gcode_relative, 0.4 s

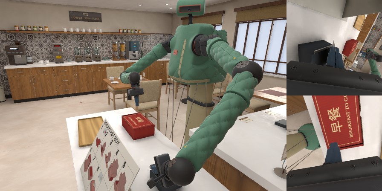R 538 12 1029, -2 17 -98, 100 -4 -3, 0. L 751 639 972, -1 -82 -58, -1 -58 82, 0. Base. Camera 1085 1182 1499, -44 -85 -29, -89 46 0

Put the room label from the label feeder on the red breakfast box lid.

T1 G91 G1 X0.0 Y0.0 Z0.0 A0.0 B0.0 C0.0 S4.3
T2 G91 G1 X-0.6 Y-0.2 Z39.2 A0.0 B0.0 C0.0 S0.7
